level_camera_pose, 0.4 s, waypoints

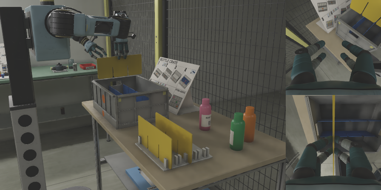R -127 220 1602, 0 100 0, 44 0 -90, 0, tips 19 -6 130, 19 7 130, -19 7 130, -19 -6 130. L -279 251 1857, 73 64 -25, -32 0 -95, 40, tips 19 28 131, 19 -28 131, -19 -28 131, -19 28 131. Base. Camera 525, -1 27 96, 100 2 0
R468555650500600500544500410000t500500500i500500500m500500500r500500500 L430563714573564475468500405040t500500500i500500500m500500500r500500500 B500500500

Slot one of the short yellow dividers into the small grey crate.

R469589650499600499545499410000t500519490i500469479m500469479r500531479 Lt500501500r500501500
